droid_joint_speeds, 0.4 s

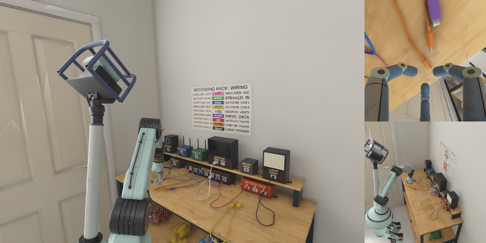R joints -42 34 86 2 56 -153, 372 390 44, -12 7 -99, -96 -25 10, 34, tips 0 -25 133, 22 12 132, -21 12 132. Torso joints 233. Base. Camera -325 -543 628, 72 68 -15, 68 -73 -5

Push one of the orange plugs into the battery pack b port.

[0.01, 0.00, 0.00, 0.02, 0.01, -0.08, 0.76, 0.000, 0.000, 0.000, 0.000, 0.000, 0.000, 0.000, 0.000, 0.000, 0.000, 0.000, 0.000, 0.000]
